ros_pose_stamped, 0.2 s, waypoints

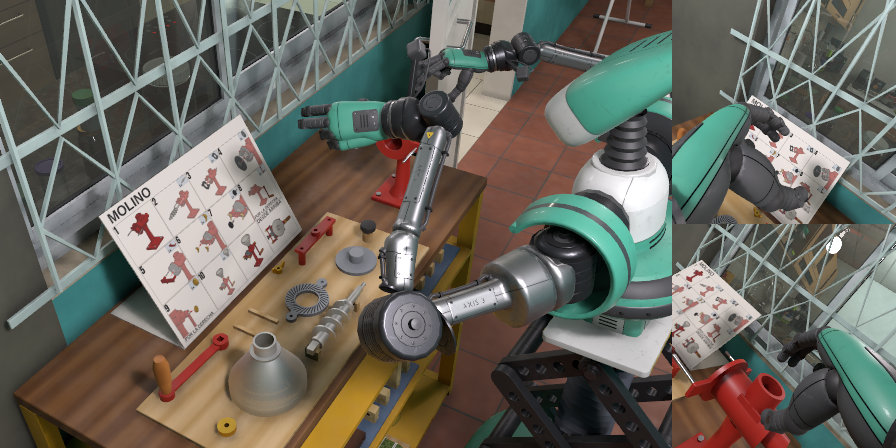R 517 -177 284, 46 39 -80, 61 52 60, 61, tips 15 8 124, 24 83 126, 6 86 125, -10 40 66, -21 39 60. L 485 236 423, 77 -41 -49, -52 -85 -11, 66, tips 15 -6 124, 24 -87 125, 6 -87 125, -10 -40 66, -21 -39 60. Base. Camera -166 1081 1024, 47 -63 -62, -80 -60 0
right_pose: {position: {x: 0.5168, y: -0.1773, z: 0.2843}, orientation: {x: 0.397, y: 0.860, z: 0.289, w: 0.135}}
right_gripper: {position: 0.0610}
right_thumb: {thumb_x: 0.0152, thumb_y: 0.0080, thumb_z: 0.1243}
right_index: {index_x: 0.0236, index_y: 0.0825, index_z: 0.1256}
right_middle: {middle_x: 0.0060, middle_y: 0.0856, middle_z: 0.1254}
right_ring: {ring_x: -0.0100, ring_y: 0.0398, ring_z: 0.0662}
right_little: {little_x: -0.0210, little_y: 0.0392, little_z: 0.0600}
left_pose: {position: {x: 0.4849, y: 0.2363, z: 0.4228}, orientation: {x: 0.822, y: -0.259, z: 0.499, w: 0.089}}
left_gripper: {position: 0.0657}
left_thumb: {thumb_x: 0.0152, thumb_y: -0.0064, thumb_z: 0.1243}
left_index: {index_x: 0.0236, index_y: -0.0868, index_z: 0.1254}
left_middle: {middle_x: 0.0058, middle_y: -0.0873, middle_z: 0.1253}
left_ring: {ring_x: -0.0100, ring_y: -0.0399, ring_z: 0.0661}
left_little: {little_x: -0.0210, little_y: -0.0392, little_z: 0.0600}
base: {forward: 0.0000, left: 0.0000, turn_left: 0.000}

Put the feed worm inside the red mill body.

right_pose: {position: {x: 0.5162, y: -0.1778, z: 0.2840}, orientation: {x: 0.397, y: 0.860, z: 0.289, w: 0.135}}
right_gripper: {position: 0.0535}
right_thumb: {thumb_x: 0.0152, thumb_y: 0.0130, thumb_z: 0.1243}
right_index: {index_x: 0.0236, index_y: 0.0795, index_z: 0.1256}
right_middle: {middle_x: 0.0060, middle_y: 0.0806, middle_z: 0.1254}
right_ring: {ring_x: -0.0100, ring_y: 0.0398, ring_z: 0.0660}
right_little: {little_x: -0.0216, little_y: 0.0393, little_z: 0.0606}
left_pose: {position: {x: 0.4943, y: 0.2640, z: 0.3923}, orientation: {x: 0.854, y: -0.283, z: 0.434, w: 0.046}}
left_gripper: {position: 0.0589}
left_thumb: {thumb_x: 0.0152, thumb_y: -0.0154, thumb_z: 0.1243}
left_index: {index_x: 0.0236, index_y: -0.0818, index_z: 0.1254}
left_middle: {middle_x: 0.0058, middle_y: -0.0843, middle_z: 0.1253}
left_ring: {ring_x: -0.0100, ring_y: -0.0399, ring_z: 0.0651}
left_little: {little_x: -0.0210, little_y: -0.0392, little_z: 0.0590}
base: {forward: -0.0001, left: -0.0002, turn_left: 0.000}
